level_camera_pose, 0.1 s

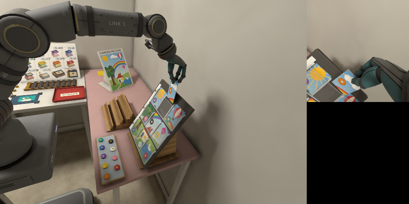R 112 237 517, 5 100 -5, 95 -3 32, 0, tips 13 34 104, 17 43 106, 3 43 105. Base. Camera 611, 6 56 83, 99 -11 0
R528559379505600495595497532000t500500500i500500500m500500500 B500500500

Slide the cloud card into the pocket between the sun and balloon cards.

R528561380506600493596497529000t501510496i499493497m500497498
